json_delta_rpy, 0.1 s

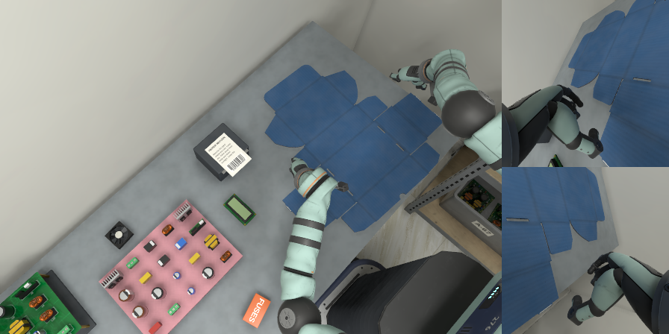R 527 -473 72, -13 -38 -92, 94 25 -23, 30, tips 13 10 91, 13 69 91, 5 37 62. L 544 -15 62, -7 9 -99, -90 43 10, 30, tips 13 -10 91, 13 -69 91, 6 -36 62. Base. Camera 393 304 1096, 25 -23 -94, -69 -73 0

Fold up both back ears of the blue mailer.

{"right": {"position": {"x": -1.9, "y": 9.9, "z": -2.0}, "rotation": {"roll": 4.8, "pitch": -0.8, "yaw": 0.6}, "grip": 0.38}, "left": {"position": {"x": 0.3, "y": -0.1, "z": -0.2}}}
